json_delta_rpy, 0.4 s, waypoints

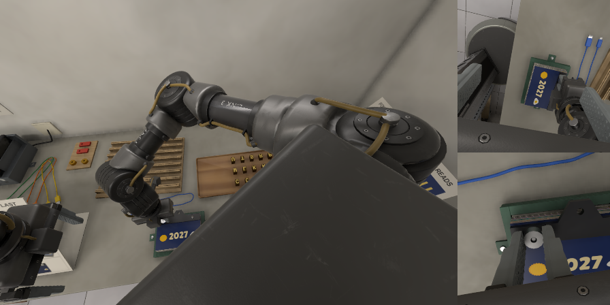R 384 -7 62, -1 0 -100, -51 -86 0, 20. L 356 148 319, 0 0 -100, 81 -59 0, 110. Base. Head -44 56. Camera 101 -50 735, 40 -39 -83, -69 -72 0

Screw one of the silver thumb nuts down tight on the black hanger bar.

{"right": {"position": {"x": -0.7, "y": 0.6, "z": 0.5}, "rotation": {"roll": 0.0, "pitch": 0.0, "yaw": 10.5}, "grip": 0.08}, "left": {"position": {"x": 0.1, "y": 0.4, "z": 0.0}, "rotation": {"roll": -0.2, "pitch": -0.1, "yaw": -0.1}}, "base": {"forward": -0.4, "left": 0.0, "turn_left": 0.1}}
